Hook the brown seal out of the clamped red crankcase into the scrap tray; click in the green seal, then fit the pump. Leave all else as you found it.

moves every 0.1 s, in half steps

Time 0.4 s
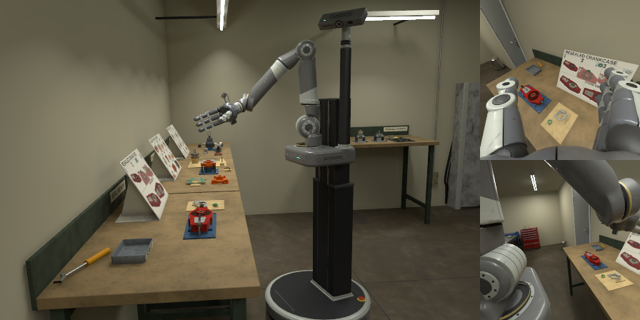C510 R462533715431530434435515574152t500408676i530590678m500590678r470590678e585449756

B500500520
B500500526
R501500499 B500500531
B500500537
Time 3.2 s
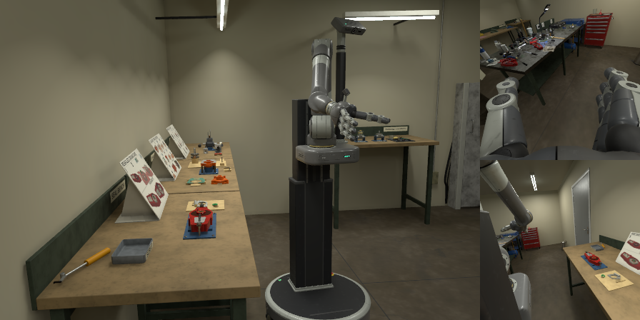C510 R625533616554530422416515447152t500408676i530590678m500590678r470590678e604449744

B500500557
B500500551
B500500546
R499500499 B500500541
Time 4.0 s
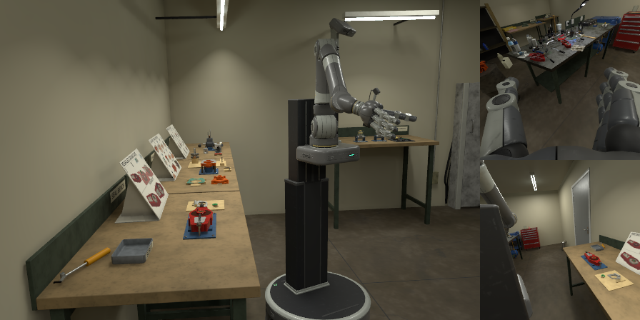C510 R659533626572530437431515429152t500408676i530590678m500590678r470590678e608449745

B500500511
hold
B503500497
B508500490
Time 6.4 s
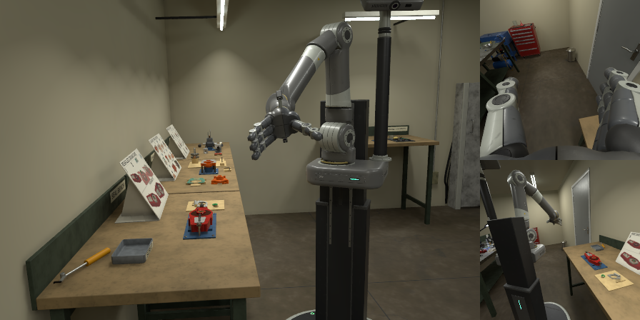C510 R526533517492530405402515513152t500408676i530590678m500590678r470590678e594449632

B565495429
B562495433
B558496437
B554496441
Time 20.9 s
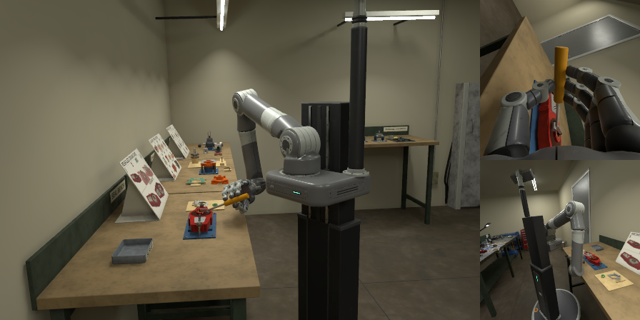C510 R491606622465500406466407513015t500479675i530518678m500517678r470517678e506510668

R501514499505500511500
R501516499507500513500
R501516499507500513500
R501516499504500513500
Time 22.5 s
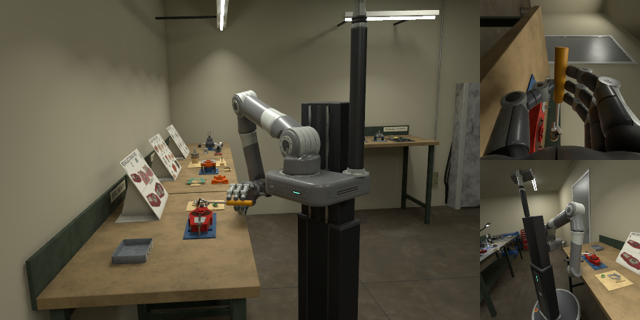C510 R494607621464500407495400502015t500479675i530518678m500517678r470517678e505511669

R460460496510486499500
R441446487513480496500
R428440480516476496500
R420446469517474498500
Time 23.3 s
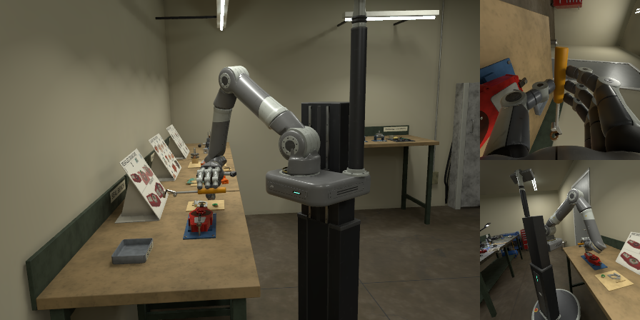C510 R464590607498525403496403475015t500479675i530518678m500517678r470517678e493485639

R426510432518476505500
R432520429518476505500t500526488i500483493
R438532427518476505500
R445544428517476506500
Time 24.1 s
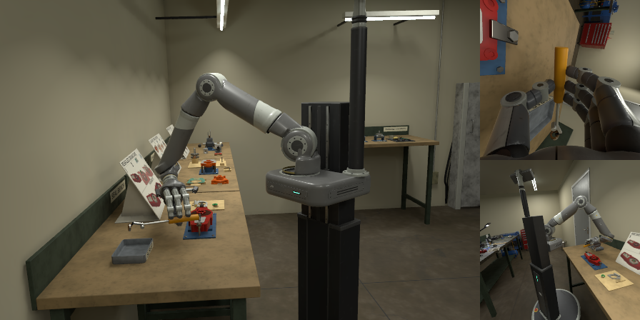C510 R441609577530550419517413453015t500479675i530517678m500517678r470517678e473494612

R484528471523490486500
R488504484525496476500
R490490490523500469500
R486482491523500469500
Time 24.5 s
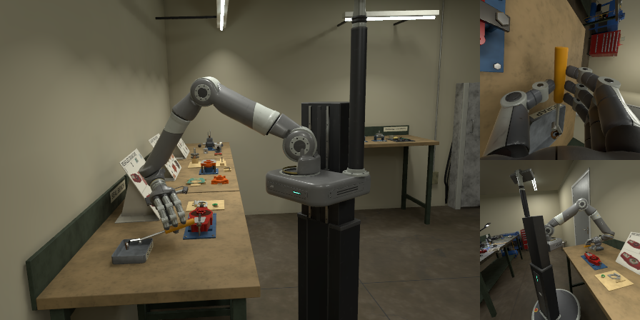C510 R438612573541557429508420441015t500479675i530517678m500517678r470517678e469497603

R485480490520500472500
R492484494516500476500
R500488500512500483500
R510478507
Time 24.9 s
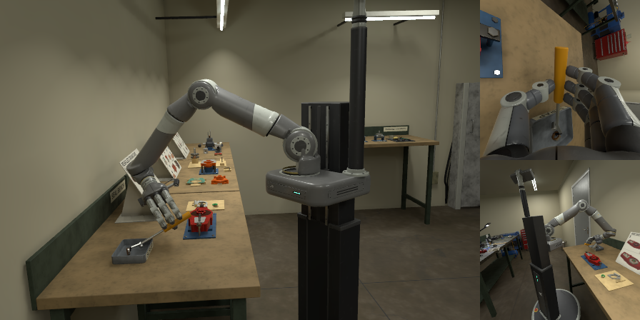C510 R436609571553557438492430429015t500479675i530517678m500517678r470517678e467499599

R515464510499500499500
R517456512496500501500e522466515
R514454509496500504500e525462512
R507470504e517476506
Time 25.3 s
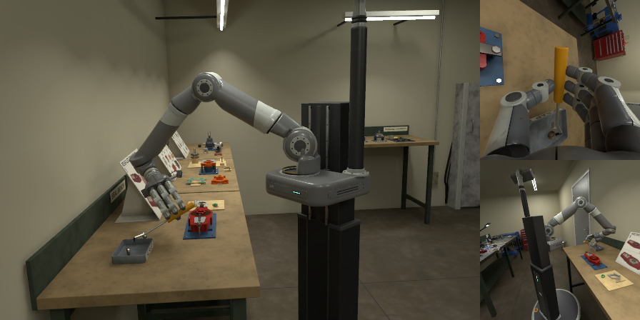C510 R439601573553557437492429430015t500479675i530517678m500517678r470517678e472492601

R503490500
hold
hold
R485502493503492509500
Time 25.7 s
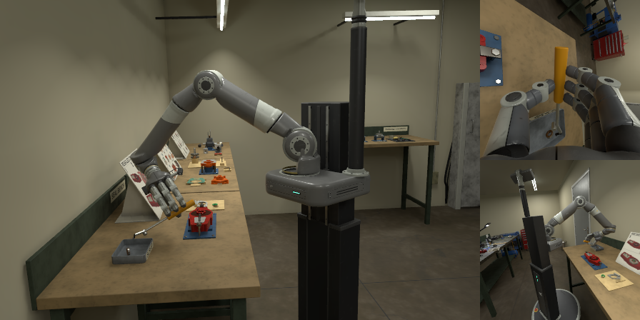C510 R440599574553557437493429430015t500479675i530517678m500517678r470517678e473491601

R466508485505482517500
R450514476508474523500
R436518470511470529500
R420522466515466536500
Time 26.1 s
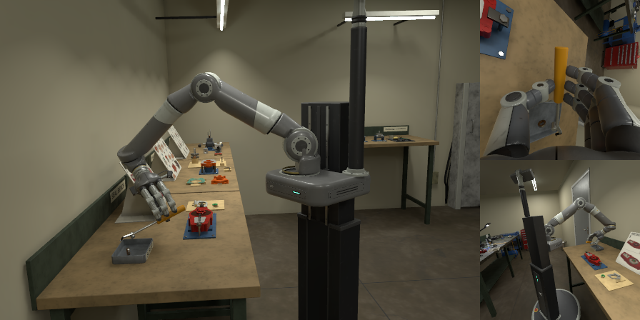C510 R429602569553569450517433428015t500479675i530517678m500517678r470517678e470494593

R407526459516462540500
R400528454515460541500
R399530456515460541500e484536443
R400528457515462541500e488536445
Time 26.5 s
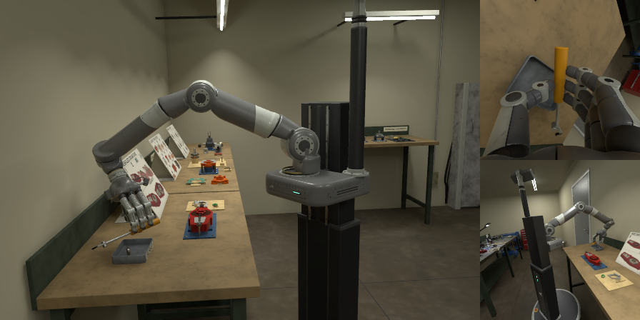C510 R408609560541587472556452433015t500479675i530517678m500517678r470517678e466502580

R400528457515462541500e491538442
R402530456516460543500e494538439
R405528458516460543500e500532442
R419524464513462540500e504522449
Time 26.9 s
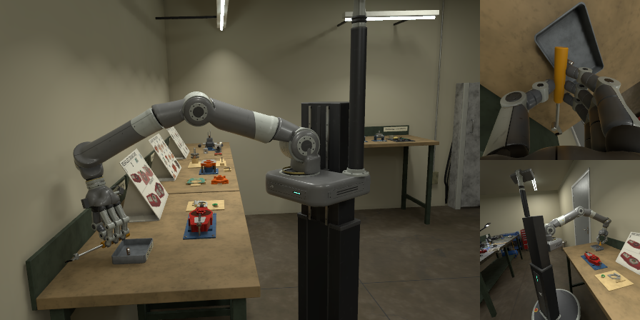C510 R386616551519598492585479451015t500479675i530517678m500517678r470517678e464512568

R434522472512468536500e509512452
R457532481508478526500e509514455
R476542490505488517500e502516470
R489542497e499516487
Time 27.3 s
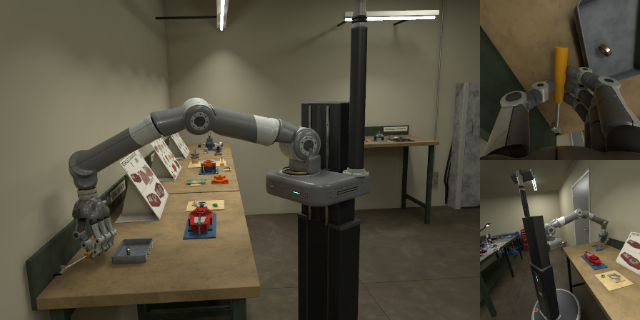C510 R376623546502600500594498467015t500479675i530517678m500517678r470517678e465517560

R496532501e499514493
R500516503500500503500
R500504500
hold
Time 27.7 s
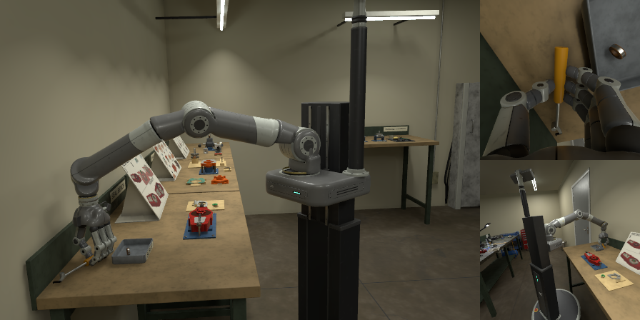C510 R375628546500600500594500467015t500479675i530517678m500517678r470517678e465519559

hold
Rt500513495i500491497m500492497r500492497
Rt500499500i500499500m500499500r500499500
Rt500499500i500502500m500502500r500501500
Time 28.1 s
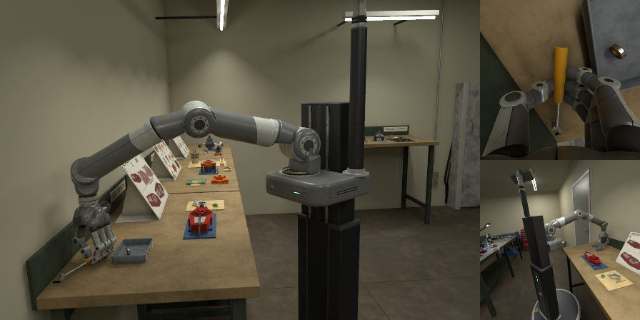C510 R375628546500600500594500467017t500477676i530518678m500518678r470518678e465519559

Rt500498500i500503500m500503500r500503500
Rt500498500i500504500m500504500r500504500
Rt500494500i500508500m500508500r500509500
Rt500492500
Ri500506500
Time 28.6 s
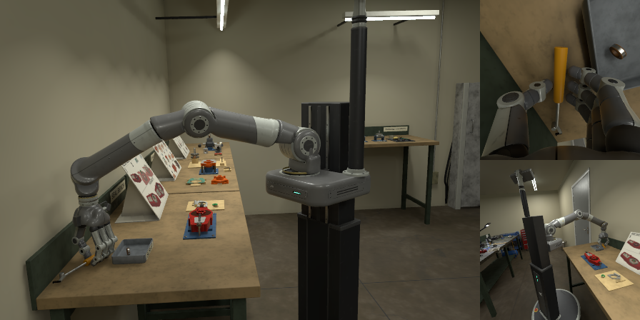C510 R375628547500600500594500467029t500472676i530524678m500524678r470525678e465519559

Rt500497500i500504500r500504500
Rt500501500i500503500r500503500
R501488501i500501500m500501500
R501464501r500501500
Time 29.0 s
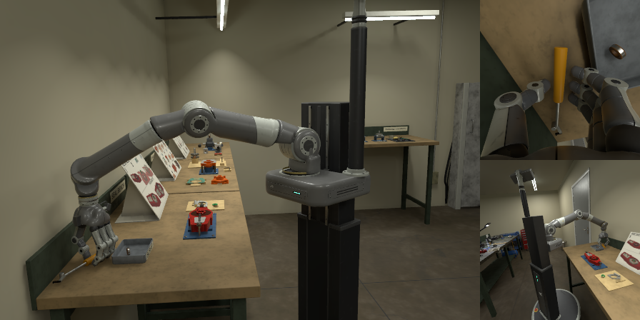C510 R375627547500600500594500467033t500470676i530528678m500527678r470529678e465518559

R507436510r500499500
R517418523i500499500r500498500
R523410533
R526408539e529426522
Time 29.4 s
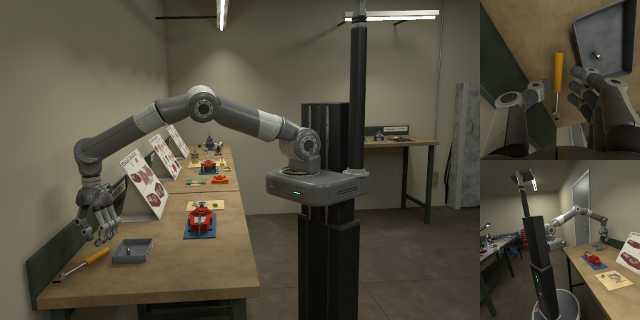C510 R378610551499600500594501467033t500471676i530527678m500527678r470527678e470505560

R525418537e528436523
R521436530e522452517
R512460519
R504484507
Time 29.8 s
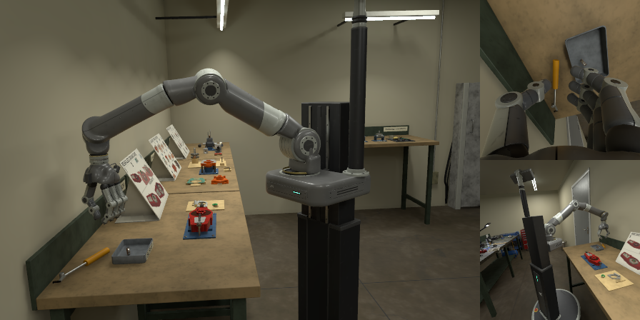C510 R382595558499600500594501467033t500471676i530527678m500527678r470527678e475493564

hold
hold
hold
Ri500501500r500501500
Rt500491504i500513503m500509503r500513503
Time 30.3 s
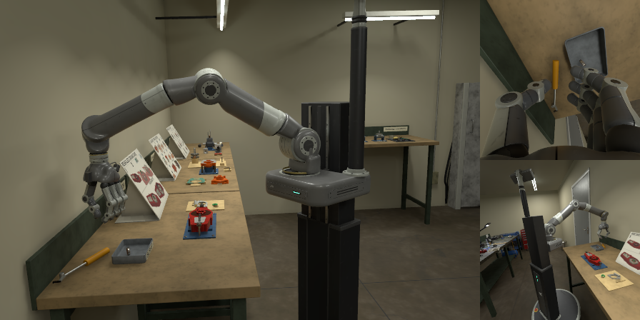C510 R382595558500600500594500467033t500471676i530527678m500527678r470527678e475493564

Rt500470507i500546504m500529506r500545504
Rt500450504i500578491m500547503r500577491
Rt500446498i500581478m500549498r500575483
Ri500555476m500538494r500550481
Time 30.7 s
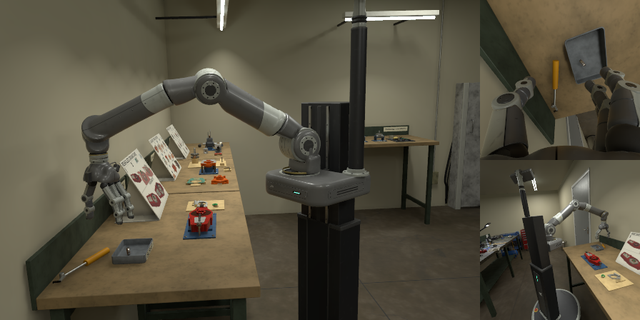C510 R382595558500600500594500467115t500430682i530597675m500569683r470595676e475493564

Rr500522487
Rt500488495i500510491m500510497r500512491
Rt500494497i500505496r500510491
R501498501t500501499m500496500
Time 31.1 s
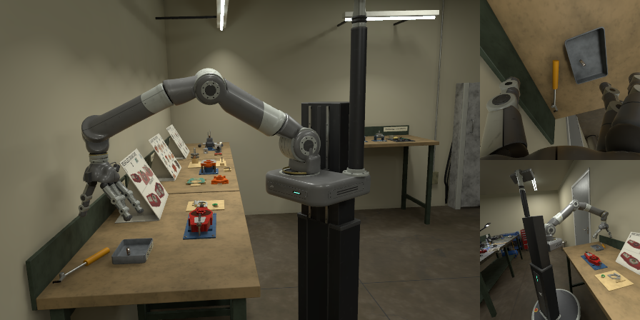C510 R382595558500600500594500467152t500409676i530623658m500590678r470622660e475493564

R505496511494508500500t500511499m500488500r500503497
R511494526489518503500m500488500
R518492541482526504500t500510499m500489499
R523488550474534505500t500508499m500489499
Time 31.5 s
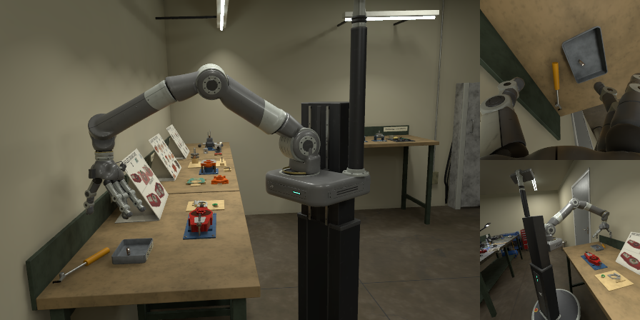C510 R384594562498600494591499458136t500419676i530625657m500578678r470621661e478488569

R530486563470542506500t500508500m500489500
R535484574466550508500t500507500m500488500
R541484583464558509500t500507500m500487500
R546486586466564511500t500507500m500488500
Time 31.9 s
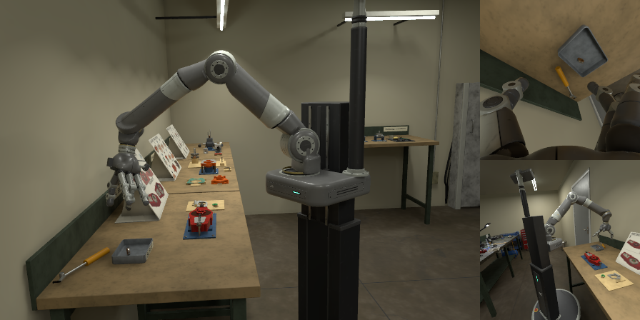C510 R391591578484594471567488426112t500428676i530625657m500563678r470621660e486475582

R551490587469568511500t500508500m500488500
R553492587471570511500t500508500m500488500
R555496586476572509500t500509500m500488496
R558500586480572508500t500510500m500488491e561462538
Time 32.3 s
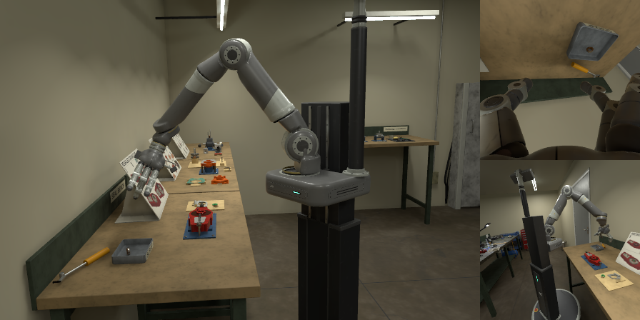C510 R402589598458585467520473406089t500436676i530625657m500548677r470621660e499465593

R559504585484572507500t500510500m500494494
R560506586489574505500t500510500m500497495
R562508585493574501500t500509500
R565512585496574499500t500510495
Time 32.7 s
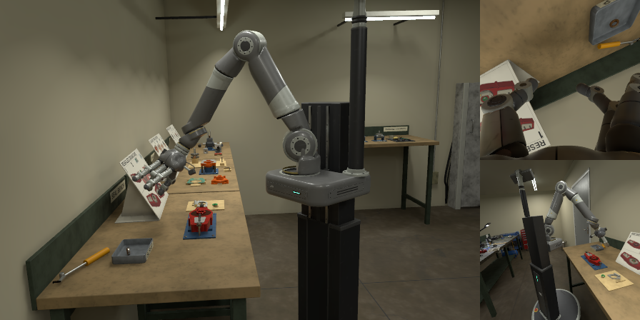C510 R415590618441580488468463413071t500446676i530625657m500541670r470621660e511458598

R563516586497572497500t500510492
R561520583499572493500t500506500i500499501m500490498r500502498
R559522582497572489500t500502498i500500499m500500499r500503497
R558524580496572487500t500504498i500499500m500497499
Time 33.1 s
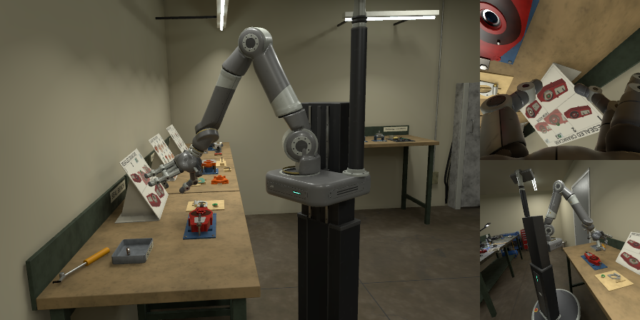C510 R430595637447583517425464445057t500455673i530624658m500536668r470620661e515456596

R556526582496572484500t500511496i500497502m500491497r500501499
R554528582495572483500t500502496i500503497m500502501r500504496
R551532582490574484500t500499496i500505496m500505501r500505496
R549534577488574487500t500496498i500505496r500505496
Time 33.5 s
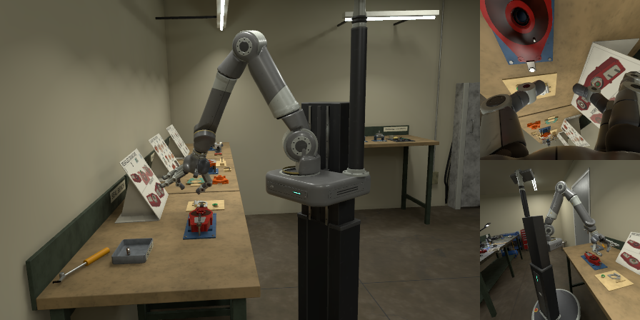C510 R443602656473590535404472497052t500460668i530619662m500536668r470620661e509459598

R547536574483574488500t500497499i500505496
R545536570479572493500i500503497r500503497
R545538567476572498500
R544538563473570501500
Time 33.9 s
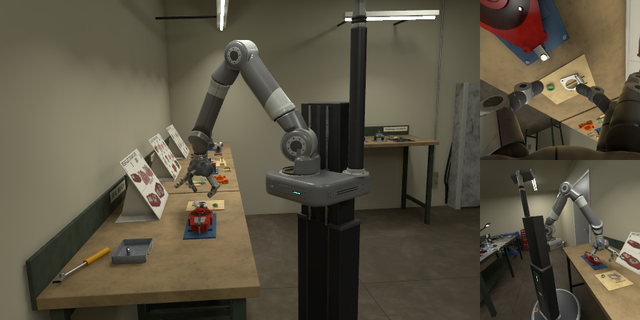C510 R453609670496595530414481547059t500458667i530623659m500540669r470624658e502466613

R538538557473564504500i500503497r500501499
R534534550474558508500i500504496
R530528543477548508500
R526524536481540507500
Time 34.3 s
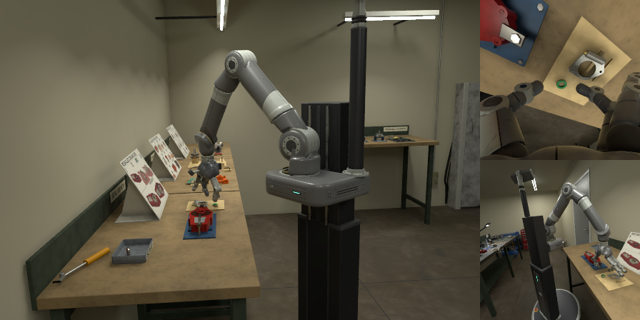C510 R462618683503600508451494587060t500457667i530622659m500540669r470624657e502472630

R519518526487532507500
R514514517491522505500
R508508509494510503500
hold
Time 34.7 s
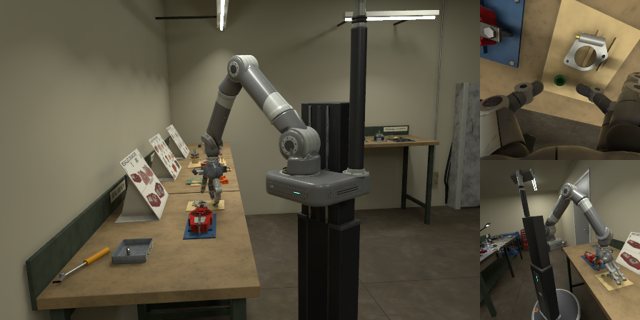C510 R466621687500600500468500595059t500458667i530622659m500540669r470624657e504476637

hold
hold
hold
hold
hold
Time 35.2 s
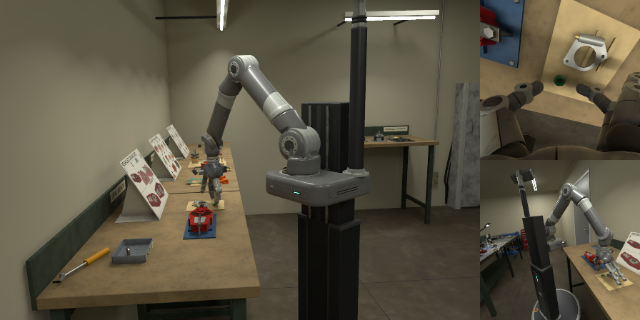C510 R465621687500600500467500594059t500458667i530622659m500540669r470624657e504476637

R500508500t500505494i500503497m500492491
R501518501t500510494i500502498m500496499
R500522503t500510497i500499500m500486497r500495504
R500522503t500501497i500503497m500497496r500501500
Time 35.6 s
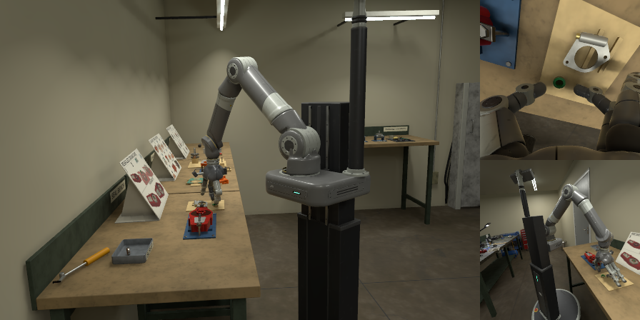C510 R465625687500600500467500594046t500465662i530620661m500534666r470624658e503477639

R500520500t500504495m500499494
R500516500t500502496
R500514500t500499498m500499499
R500510500t500498500
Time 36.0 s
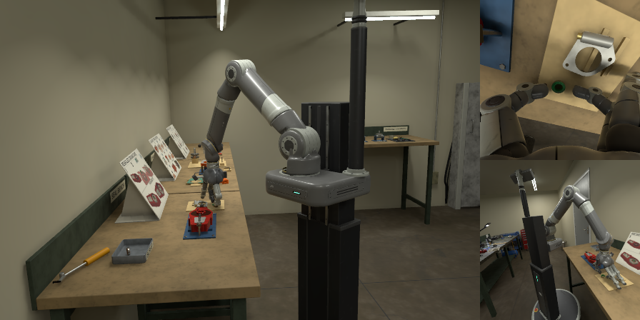C510 R465628687500600500467500594041t500468657i530620661m500532660r470624657e501480641

Rt500502501m500499500
Rt500509498i500502498m500491496r500496504
R501500499t500501500i500504496m500499500r500501500
Rt500500501i500503497
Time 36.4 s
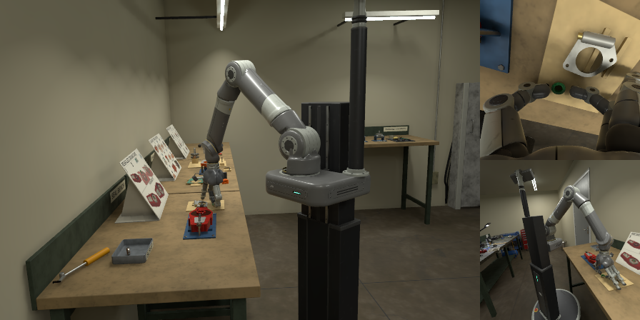C510 R465629687500600500467500594031t500471657i530619662m500526658r470624658e501480641

Rt500497501i500503497r500501499
Rr500501499
Rt500504500i500506495m500496501r500501499
Rt500506500m500495500
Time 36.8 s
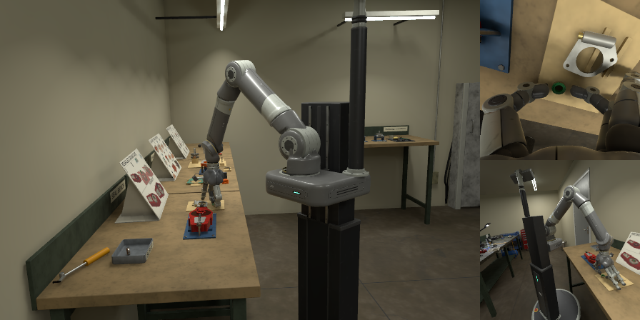C510 R465629687500600500467500594034t500470658i530620662m500527660r470623658e501480641

Rm500495500
Rt500504500m500495500
Rt500503500m500495500
Rm500495500
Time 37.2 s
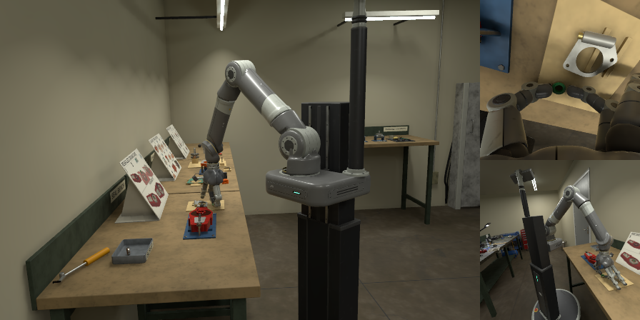C510 R465629687500600500467500594023t500475658i530624657m500521660r470623659e501480641

Rt500503500m500495500
Rt500504500m500495500
Rt500499499m500499499
Rt500501498i500499501m500497498r500500499
Rt500502498i500495505m500495497r500496503
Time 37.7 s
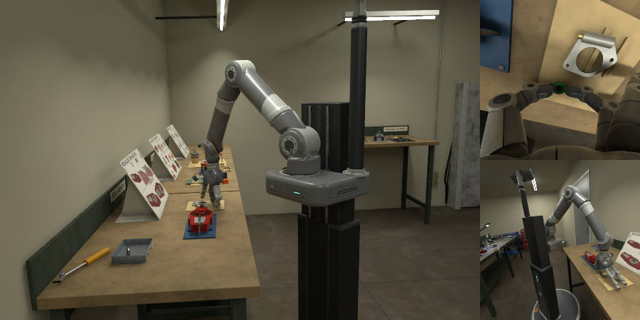C510 R465629687500600500467500594019t500476658i530624657m500518660r470623659e501480641

Ri500491507m500496498r500493506
Rt500503499i500491507m500496499r500494505
Ri500492506r500496503
Ri500492505m500495499r500497502
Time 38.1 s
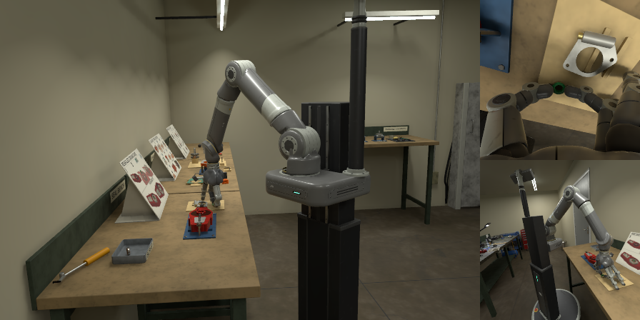C510 R465629687500600500467500594018t500476658i530615665m500518660r470614666e501480641

R500500500i500492505
R500488500i500492505r500498501
R500474500i500492505r500497502
R500456494500496500500i500492504m500496498r500496503
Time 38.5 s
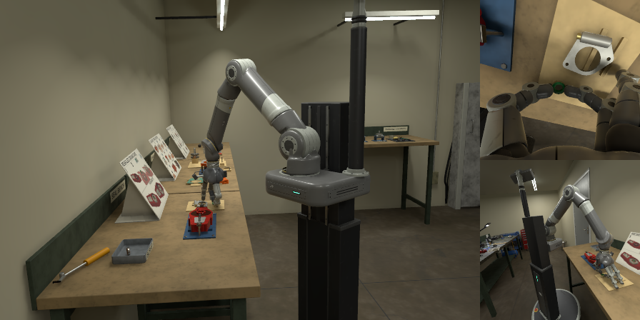C510 R465626687500600500467500594018t500476658i530605671m500517660r470610668e502478639

R497448486500490500500r500495503
R492456466500476500500r500498501
R487472446500460500500r500501499
R483480428501450499500r500499500
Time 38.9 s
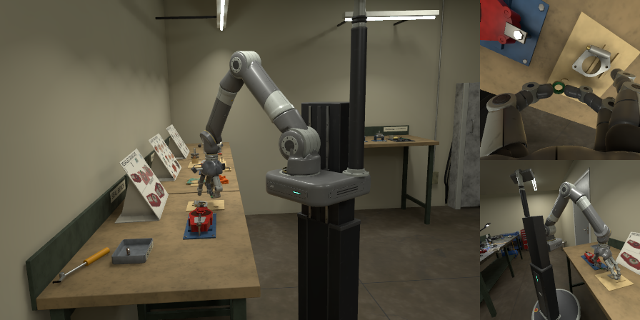C510 R464617680499600500450500587018t500476658i530600674m500517660r470607671e506471633

R482482415499446499500
R481484408499446499500r500496502
R481486408499446499500r500496502e513478468
R479488406500446500500r500496502e512482472
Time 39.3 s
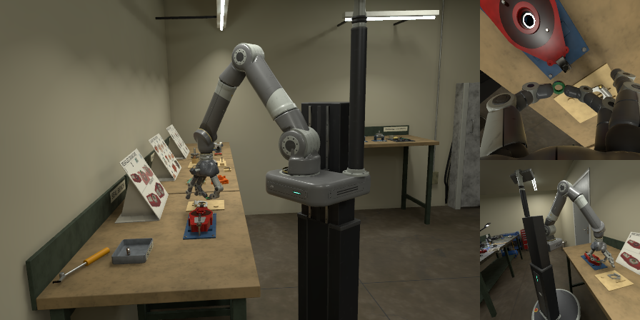C510 R460613660500600500419500558018t500476658i530600674m500517660r470604672e509466625

R481492408500446500500
R483496413499446499500
R485498420499450499500
R487502438499458499500
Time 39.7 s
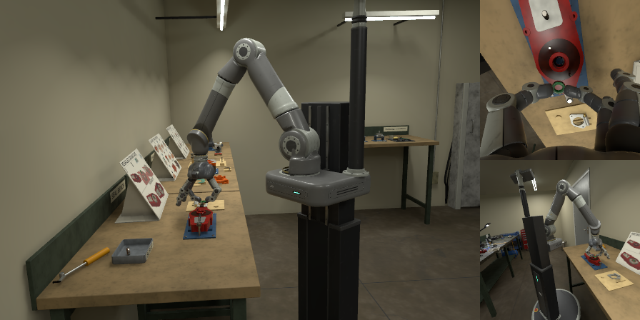C510 R456612640500600501402500521018t500476658i530600674m500517660r470601673e510463619

R490506452497466500500
R492518472499478501500
R496526487500490500500
R500518494
